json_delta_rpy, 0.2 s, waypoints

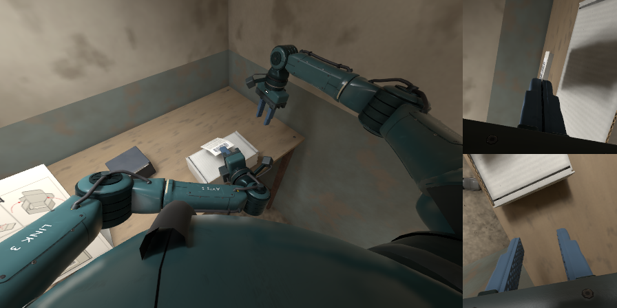R 582 -263 170, -4 17 -98, 98 22 0, 40. L 474 -92 156, 96 14 -23, -22 -9 -97, 0. Base. Camera 103 -20 613, 61 -16 -78, -25 -97 0

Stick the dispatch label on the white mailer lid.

{"right": {"position": {"x": -0.3, "y": 0.6, "z": 0.5}}, "left": {"position": {"x": -0.7, "y": -18.3, "z": -1.9}, "rotation": {"roll": -0.1, "pitch": 0.2, "yaw": -0.6}}, "base": {"forward": -0.2, "left": -0.1, "turn_left": 0.0}}
